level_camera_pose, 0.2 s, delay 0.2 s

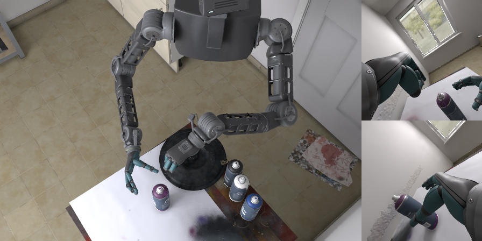R -154 1473 550, 73 6 -68, -68 0 -73, 96, tips 15 -11 123, 21 104 125, 4 105 125, -12 105 122. L -57 1280 527, -38 87 -32, 66 50 56, 0, tips 21 -44 80, 18 -48 124, 6 -44 74, -10 -40 66. Camera 1599, -1 87 49, 100 1 0
R461868387573506432432500427096t500500500i500500500m500500500r500500500 L486820382462587468566550556000t500500500i500500500m500500500r500500500

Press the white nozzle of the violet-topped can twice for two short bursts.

R471873379573501432432500427082t500515503i500490502m500494500r500494500
